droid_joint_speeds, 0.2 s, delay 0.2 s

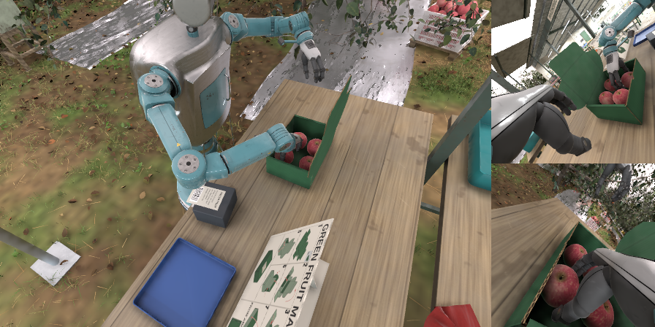R joints 81 40 -77 97 91 -57 -28, 519 -91 51, 0 1 -100, 20 98 1, 78, tips 15 0 124, 21 93 125, 4 93 126. L joints 52 65 -25 130 74 -59 12, 496 206 205, 26 -22 -94, -71 62 -34, 59, tips 15 -10 124, 22 -84 125, 4 -84 125. Torso joints 212. Base. Camera 698 -720 810, -32 54 -78, 89 44 -6

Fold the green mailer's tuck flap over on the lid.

[0.42, 0.01, 0.09, 0.08, 0.24, -0.27, 0.24, 0.18, 0.000, 0.000, 0.000, 0.000, 0.000, 0.000, 0.000, 0.000, 0.000, 0.02, -0.25, -0.12, 0.25, -0.77, -0.37, 0.64, 0.38, 0.000, 0.000, 0.000, 0.000, 0.000, 0.000, 0.000, 0.000, 0.000, -0.003, 0.000, 0.000, 0.00]
